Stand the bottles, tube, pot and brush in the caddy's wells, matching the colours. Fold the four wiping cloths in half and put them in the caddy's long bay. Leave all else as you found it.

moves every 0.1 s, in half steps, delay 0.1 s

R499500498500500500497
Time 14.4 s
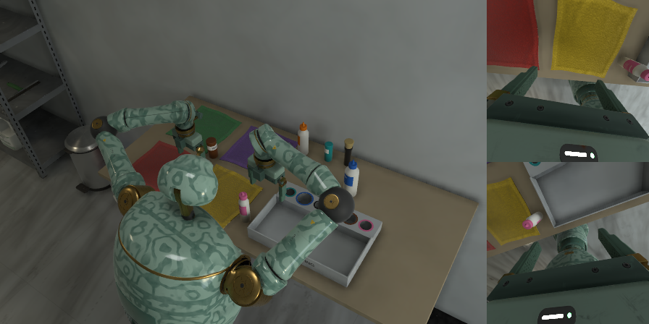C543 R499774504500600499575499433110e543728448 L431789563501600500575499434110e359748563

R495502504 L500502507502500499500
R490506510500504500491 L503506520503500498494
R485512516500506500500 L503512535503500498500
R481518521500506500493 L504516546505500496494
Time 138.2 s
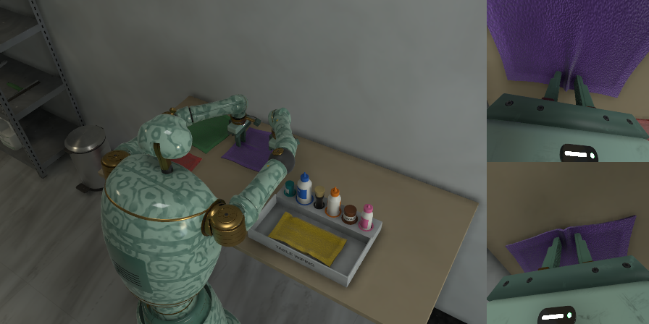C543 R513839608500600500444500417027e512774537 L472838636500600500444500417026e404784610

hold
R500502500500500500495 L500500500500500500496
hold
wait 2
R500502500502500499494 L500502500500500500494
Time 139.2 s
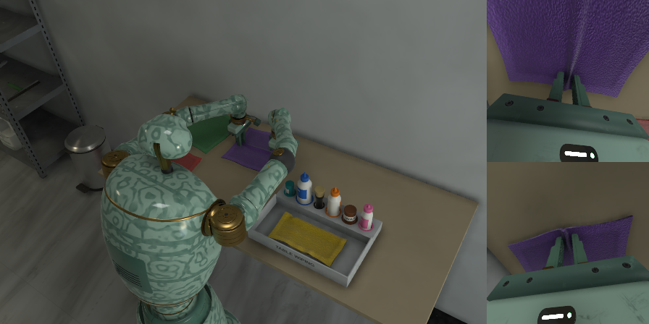C543 R513839608500600500444500417017e512774537 L472838636500600500444500417017e404784610

hold
L500502500
hold
R500502500500500500493 L500500500500500500493
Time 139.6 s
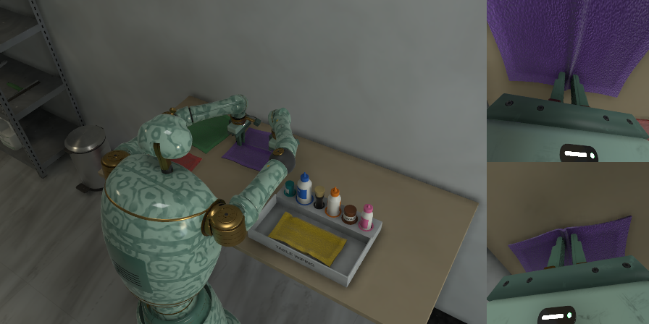C543 R513839608500600500444500417014e512774537 L472838636500600500444500417013e404784610

R500502500500500500493 L500500500500500500493
hold
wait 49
R499488498 L499488498
R498474497 L498474497
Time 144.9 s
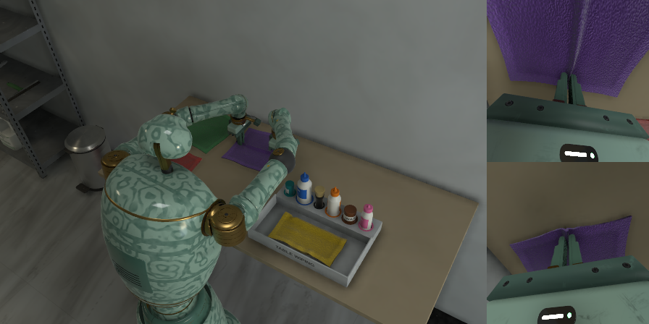C543 R513839609500600500444500417006e513773536 L472838636500600500444500417005e404784610

R497458492 L495458494
R496446491 L495446494
R494440492 L497440492
R494438492 L494440492
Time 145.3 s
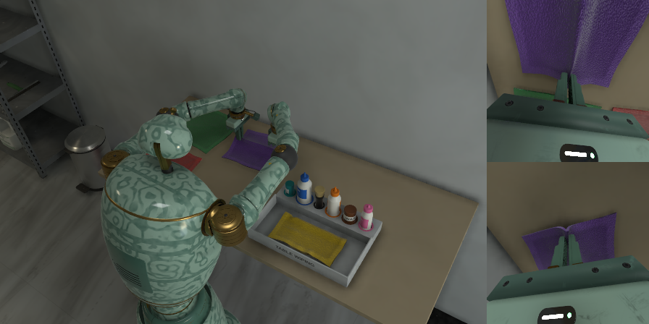C543 R512830607500600501444500417006e514768535 L471829635500600500444500417005e403780611

R493438490 L493440490
R491440487 L491440487
R485444479 L487442479
R479448471 L482448471
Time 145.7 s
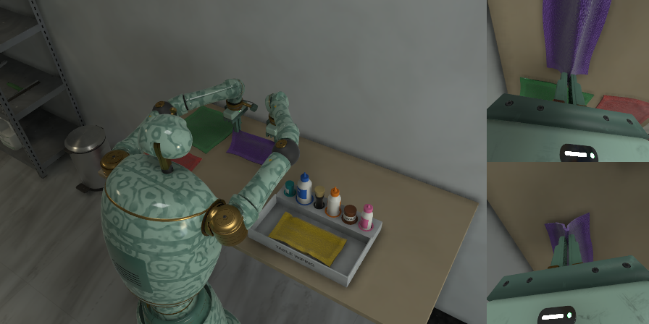C543 R510815604500600501444500417006e516758532 L469814632500600501444501417005e400771613

R474456462 L474458464
R471464457 L472464458
R467470455 L470468455
R466472453498502501500 L469472454
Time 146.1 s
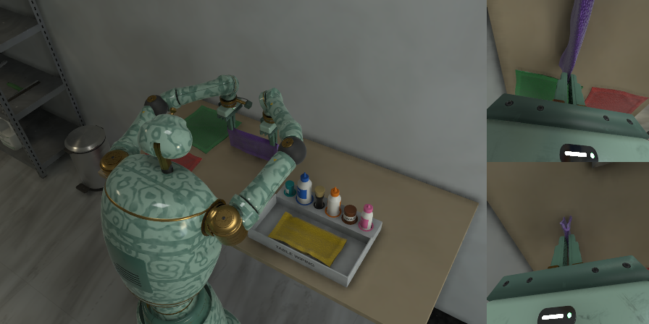C543 R504807595500600501444501417006e522751525 L463806623500600501444501417005e392765615

R466472453 L469474454497500500500
R469474454 L469474454
R469474454 L467474452
R466474453 L467474452
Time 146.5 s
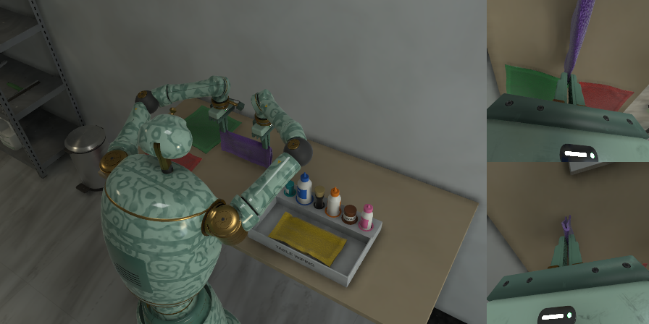C543 R497801585500600500444500417006e525747518 L456800613500600501444501417005e385760616

R465474452 L469474454
R467474452 L470474452
R467472452 L470474452
R467474452 L470474452
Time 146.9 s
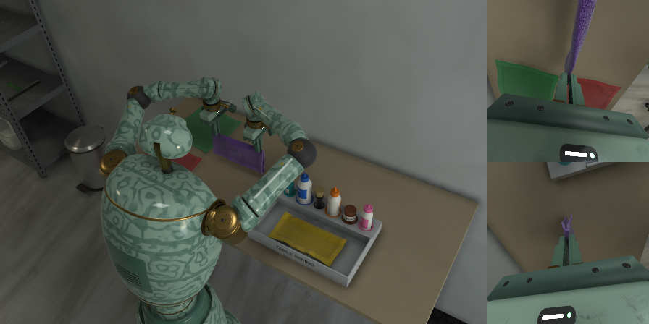C543 R490795575500600500443500418006e528743513 L449795603500600501444500417005e379754616

R467474455500502500500 L469472454500502500500
R467474455 L469472454
R468474456 L470476455
R473478460e505496489 L473478460
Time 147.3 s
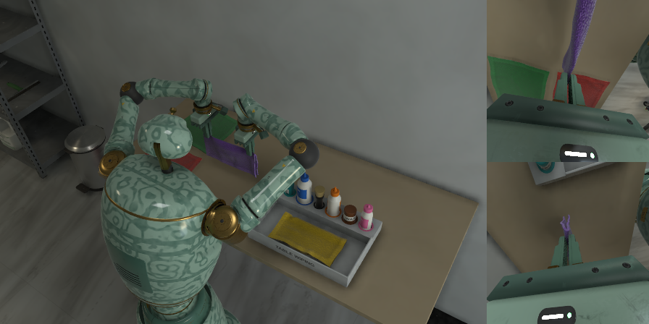C543 R483790565501600500443501418006e528740509 L442789593500600501443501418005e374748614

R480484470 L480482470
R486490481 L489488481
R490494490 L493494490
R496496495498500501500 L498498497497500500500
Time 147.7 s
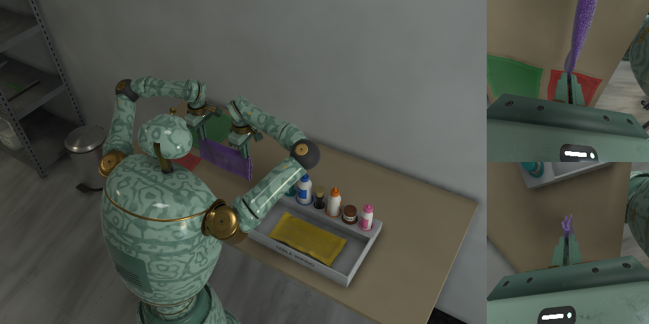C543 R479788560501600500443501418006e529739508 L439787588500600501443501418005e372745613

hold
R500500500
hold
hold
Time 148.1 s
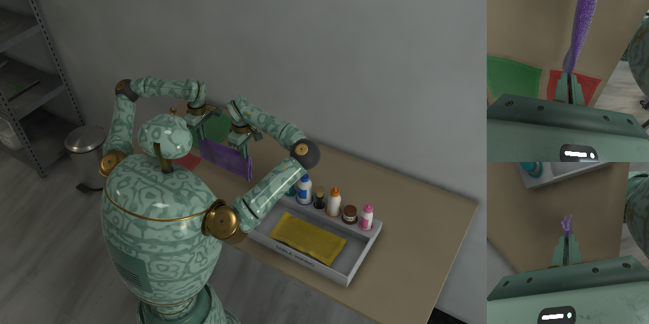C543 R479788560500600500443500418006e529739508 L439787588500600500443500418005e372745613

hold
hold
hold
R497498500
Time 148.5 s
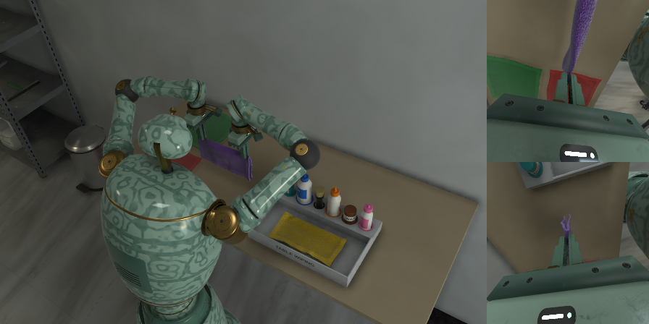C543 R479788560500600500443500418006e529739508 L439787589500600500443500418005e372745613

hold
hold
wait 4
B499498500
B497494500
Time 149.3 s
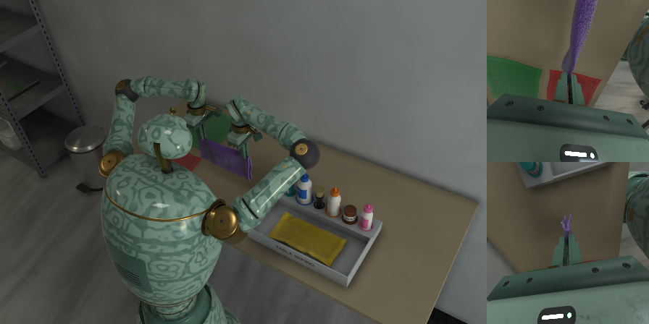C543 R479787560500600500443500418006e529739508 L439787588500600500443500418005e372745613

B494489500
B492483500
B489478500
B486473500
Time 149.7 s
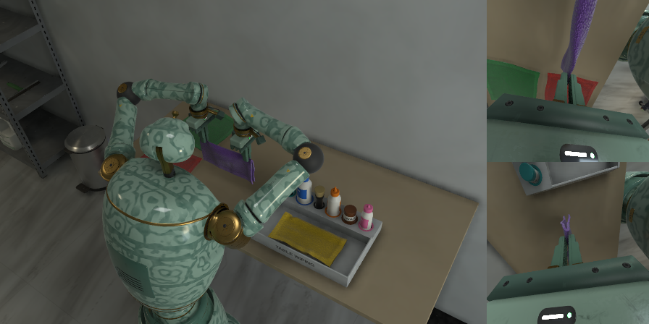C543 R483787553500600500443500418006e533739501 L443787582500600500443500418005e376745606

R500500497 B484468499
B482463499
B479460500
B478457500
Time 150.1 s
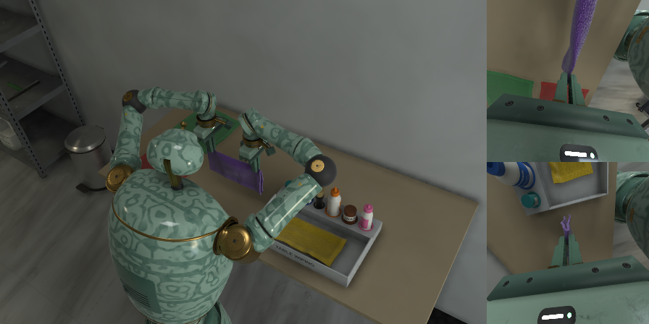C543 R492788537500600500443500418006e541739485 L451787566500600500443500418005e384745591

B477454500
B476452500
B474450499
R499498498 B474449499
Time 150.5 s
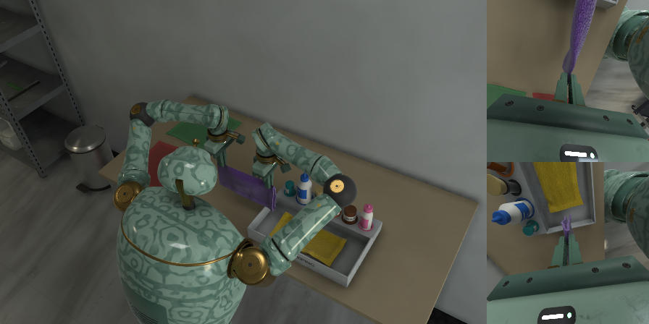C543 R503788516500600500443500418006e552739464 L463787545500600500443500418005e396745570

B474449500
B474449500
B475450499
B476451499
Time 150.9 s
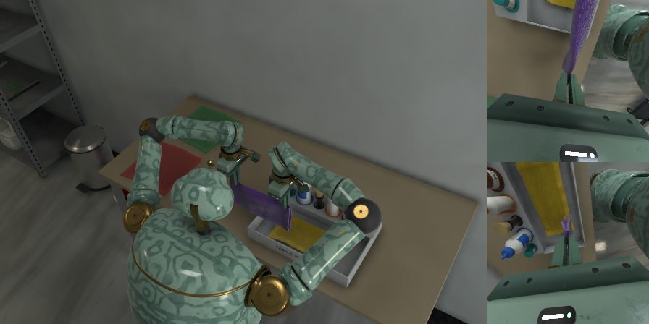C543 R515788494500600500442500418006e564739441 L475787522500600500442500418005e408745547

B477454500
B478457500
B480460499
B482464500
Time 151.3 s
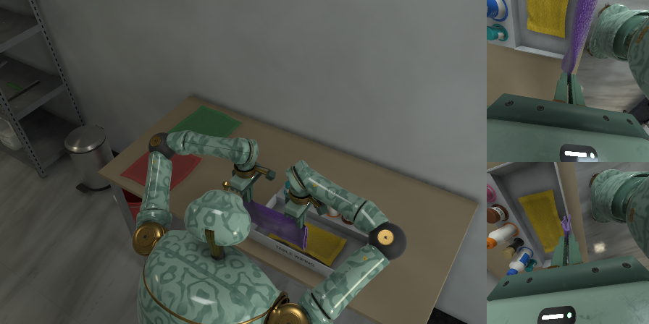C543 R525788474500600500442500418006e575739422 L485787503500600500442500418005e419745528

B484468500
B486473500
B488478500
B491483500
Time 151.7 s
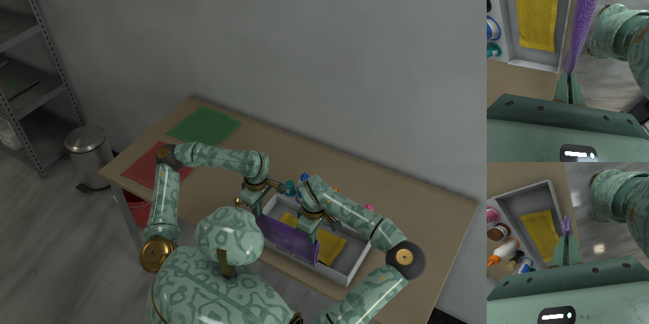C543 R532788462500600500442500418006e581739410 L492787491500600500442500418005e425745516

B494489499
B498494499
hold
hold
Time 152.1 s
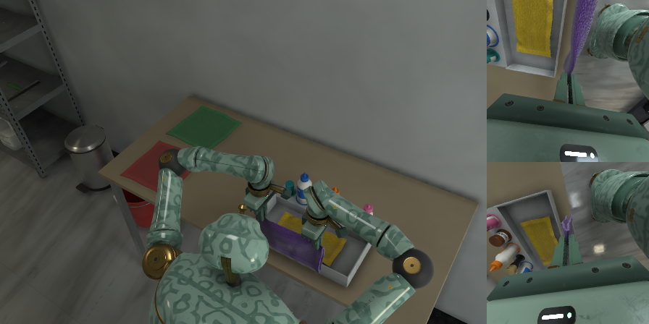C543 R534788459500600500442500418006e583739406 L494787488500600500442500418005e427745513

hold
hold
hold
hold
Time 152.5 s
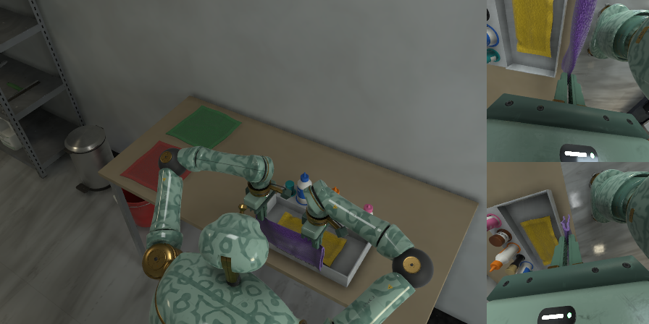C543 R534788459500600500442500418006e583739406 L494787488500600500442500418005e427745513

hold
hold
hold
hold
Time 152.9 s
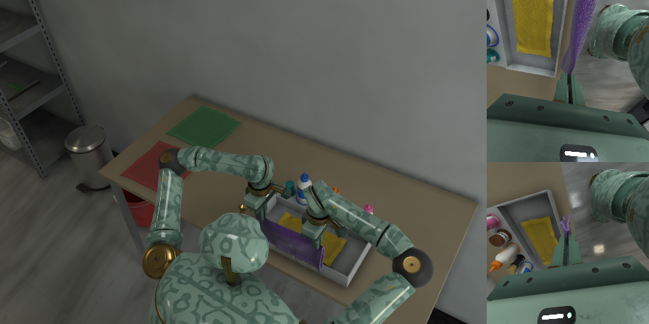C543 R534788459500600500442500418006e583739406 L494787488500600500442500418005e427745513

hold
hold
hold
R499512498 L499512498
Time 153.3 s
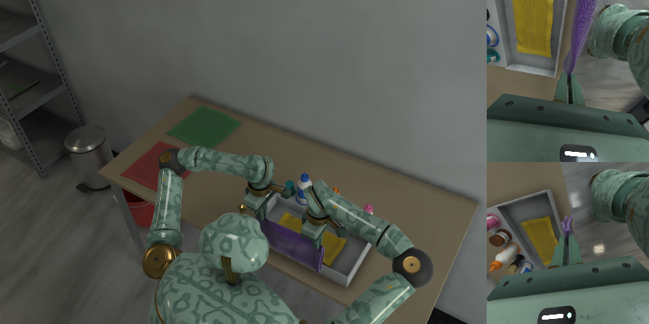C543 R534788459500600500442500418006e583739406 L494787488500600500442500418005e427745513

R497528500 L497526500
R497540502 L496540501
R497546502 L496546501
R499548506 L498550504
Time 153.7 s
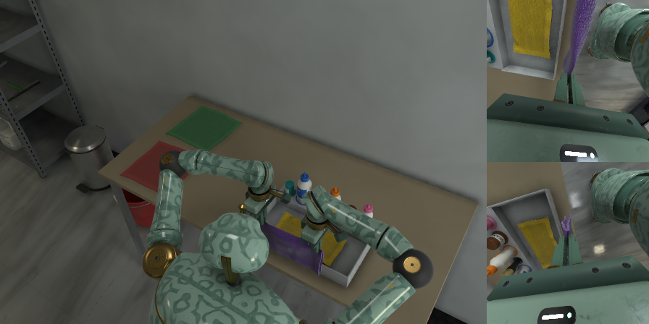C543 R533796460500600500442500418006e584744408 L493795488500600500442500418005e427751515

R505548511503500500500 L503548510502500499500
R515542524506498498500 L511542522503500498500
R521534532506500495500 L520536530506500495500
R524528537506500495500 L524530537508500494500
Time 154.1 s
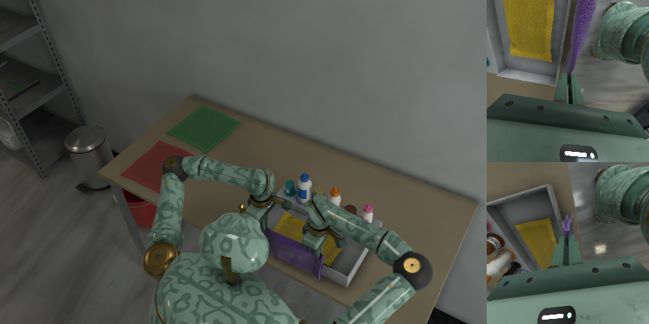C543 R536805464502600503442503418006e585749411 L496805493502600502442503418005e427758517

R527526537508500494500 L526526538508500494500
R527526537508500494500 L526524538509500496500
R527526537508500494500 L526526538509500496500
R526528536508500494500 L526530536508500494500
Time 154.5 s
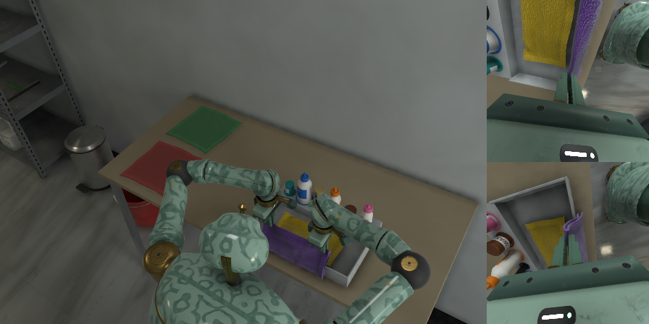C543 R543812473506600508443510419006e585752413 L502811502505600508443509419005e430764518

R523532535508500494500 L525532534510500493500
R522534533510500493500 L522534533510500493500
R522534531511500495500 L521534532510500493500e508542501
R524534532511500495500 L521534532510500493500
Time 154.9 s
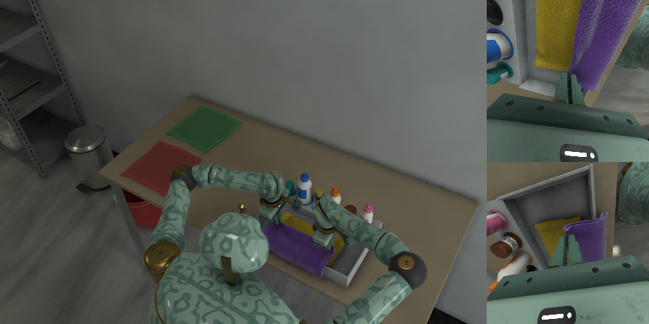C543 R548819481510598514443517419005e585757415 L507819509510598514443517419005e432772518

R524534532508500494500 L522536531508500494500
R524532532506500495500 L524534532506500495500
R522532531505500496500 L522532533506500495500
R522530531505500496500 L521530532
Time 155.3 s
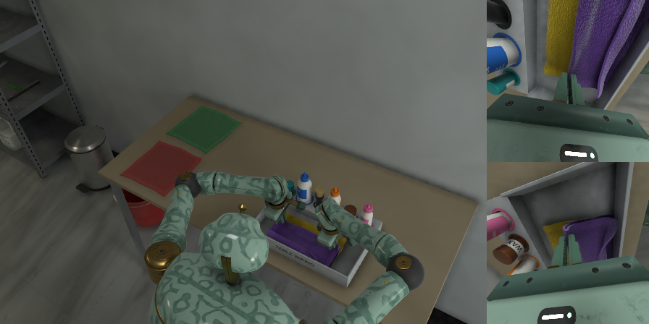C543 R553827488513597519444523420005e584762417 L513826517513597519444523420005e434779518

R520528530505500496500 L520528530503500498500
R518520524 L518522524503500498500
R512514516 L512514516503500498500
R506506508 L505506506
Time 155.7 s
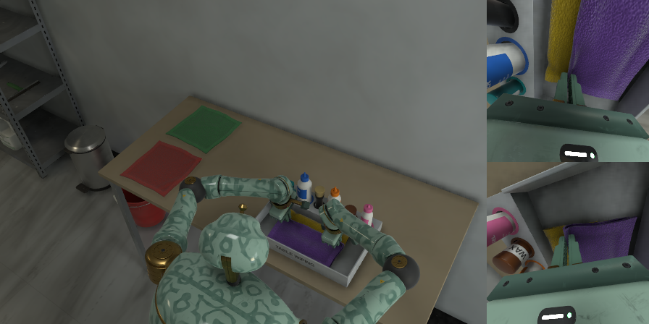C543 R557832494515597520444525421005e583765420 L516832522515597521445525421005e436783517

R501502502502500499500
hold
L500498500
R499498498500500500515 L500498500500500500515
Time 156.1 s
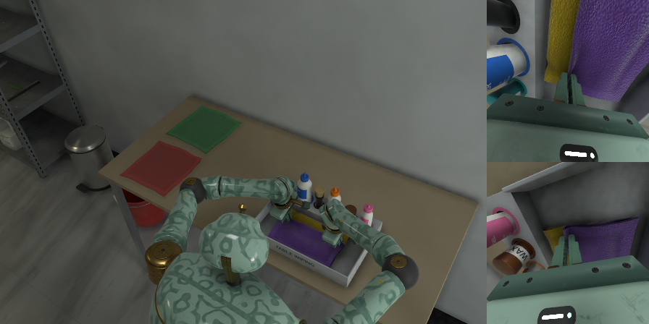C543 R557833494515597521444526421005e583765420 L517832523515597521445526421005e436784517

hold
R500496500500500500518 L500496500500500500510
R500492500 L499494498
R499490498 L499490498
